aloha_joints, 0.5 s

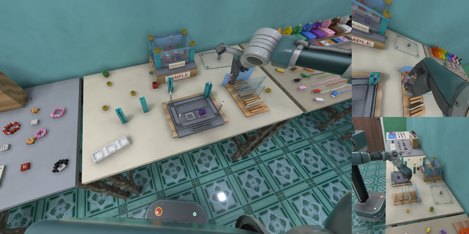R joints 106 52 -114 105 60 -60 71, 604 -201 125, 1 0 -100, 99 -14 1, 10, tips 15 29 124, 16 62 125, 7 45 63, -10 42 56, -22 42 51. Torso joints 616. Base. Head 3 57. Camera 123 0 544, 54 4 -84, 6 -100 0
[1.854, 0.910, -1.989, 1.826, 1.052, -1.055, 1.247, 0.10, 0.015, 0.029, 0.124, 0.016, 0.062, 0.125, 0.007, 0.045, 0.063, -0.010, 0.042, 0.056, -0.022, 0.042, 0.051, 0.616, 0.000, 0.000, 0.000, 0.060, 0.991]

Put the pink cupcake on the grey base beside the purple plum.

[1.863, 0.906, -1.960, 2.106, 1.015, -1.066, 1.256, 0.00, 0.016, 0.041, 0.121, 0.017, 0.052, 0.122, 0.007, 0.045, 0.062, -0.010, 0.042, 0.056, -0.022, 0.042, 0.050, 0.615, 0.000, 0.000, 0.000, 0.060, 0.991]
